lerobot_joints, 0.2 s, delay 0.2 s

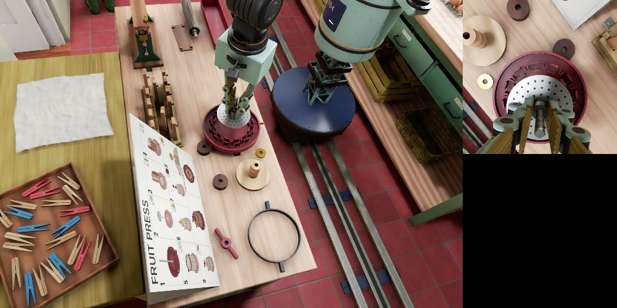R joints -34 47 103 0 30 -10, 673 439 134, 0 0 -100, 70 -71 0, 21. Torso joints 143. Camera 889 944 816, -21 -45 -87, -96 25 11
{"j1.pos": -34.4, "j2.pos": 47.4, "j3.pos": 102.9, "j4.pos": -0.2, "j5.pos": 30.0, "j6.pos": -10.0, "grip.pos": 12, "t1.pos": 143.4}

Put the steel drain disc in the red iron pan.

{"j1.pos": -34.4, "j2.pos": 51.7, "j3.pos": 103.2, "j4.pos": -0.3, "j5.pos": 25.1, "j6.pos": -9.9, "grip.pos": 7, "t1.pos": 143.5}
